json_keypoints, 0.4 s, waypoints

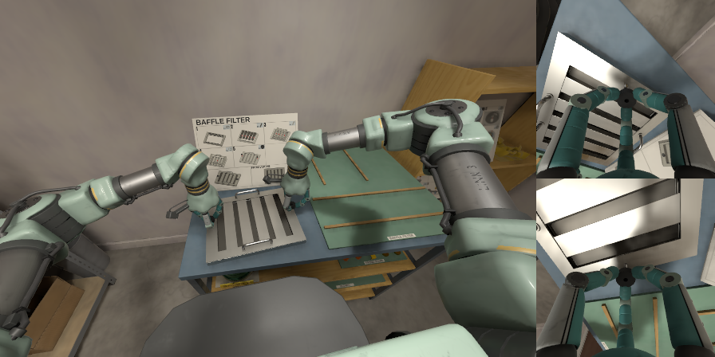R 490 -174 925, 0 1 -100, 72 -69 -1, 22, tips 0 -19 146, 16 9 146, -16 9 146. L 479 110 925, 1 1 -100, 40 92 1, 22, tips 0 20 146, 16 -8 146, -16 -8 146. Base. Camera 108 -16 1431, 72 -13 -68, -18 -98 0
{"right": {"points": [490.3, -175.0, 1045.1, 475.2, -159.6, 925.2, 505.2, -188.3, 925.0], "thumb": [0.0, -19.4, 146.2], "index": [16.2, 9.0, 146.3], "middle": [-16.1, 8.9, 146.2]}, "left": {"points": [478.1, 109.2, 1045.1, 487.4, 129.0, 925.3, 470.7, 90.9, 924.9], "thumb": [0.0, 20.3, 145.8], "index": [16.1, -8.5, 146.1], "middle": [-16.1, -7.7, 146.2]}, "base": [0.0, 0.0, 0.000]}

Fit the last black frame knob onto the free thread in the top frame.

{"right": {"points": [490.9, -172.6, 1031.2, 480.7, -162.0, 911.4, 500.9, -179.1, 911.1], "thumb": [1.0, -10.4, 142.2], "index": [4.1, 1.5, 139.5], "middle": [-4.1, 3.9, 140.2]}, "left": {"points": [473.8, 111.3, 1031.1, 480.5, 125.0, 911.4, 471.3, 100.1, 911.0], "thumb": [0.0, 10.2, 141.0], "index": [7.9, -0.7, 141.7], "middle": [-7.2, -0.8, 141.4]}, "base": [0.0, 0.2, 0.000]}
